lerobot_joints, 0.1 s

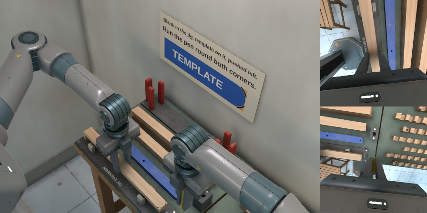R joints 95 26 -88 119 -84 91 -86, 480 -59 936, -2 1 -100, -1 -100 -1, 12. L joints 94 46 -100 131 86 -83 -6, 459 201 862, 0 1 -100, 100 -1 0, 33. Torso joints 638. Base. Camera 86 -416 1861, 46 52 -72, 75 -66 -1
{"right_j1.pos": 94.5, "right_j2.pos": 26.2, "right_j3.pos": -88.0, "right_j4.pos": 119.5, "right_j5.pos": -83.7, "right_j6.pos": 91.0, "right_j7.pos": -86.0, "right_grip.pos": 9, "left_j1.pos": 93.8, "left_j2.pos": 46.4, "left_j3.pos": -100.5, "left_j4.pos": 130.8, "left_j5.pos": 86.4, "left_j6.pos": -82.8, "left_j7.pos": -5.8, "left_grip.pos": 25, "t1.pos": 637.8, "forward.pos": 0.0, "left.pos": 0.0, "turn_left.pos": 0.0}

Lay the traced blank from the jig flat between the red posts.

{"right_j1.pos": 94.5, "right_j2.pos": 26.2, "right_j3.pos": -88.0, "right_j4.pos": 119.5, "right_j5.pos": -83.7, "right_j6.pos": 91.0, "right_j7.pos": -86.0, "right_grip.pos": 0, "left_j1.pos": 97.8, "left_j2.pos": 46.0, "left_j3.pos": -97.5, "left_j4.pos": 127.3, "left_j5.pos": 92.7, "left_j6.pos": -85.5, "left_j7.pos": -9.4, "left_grip.pos": 0, "t1.pos": 637.8, "forward.pos": 0.0, "left.pos": 0.0, "turn_left.pos": 0.0}
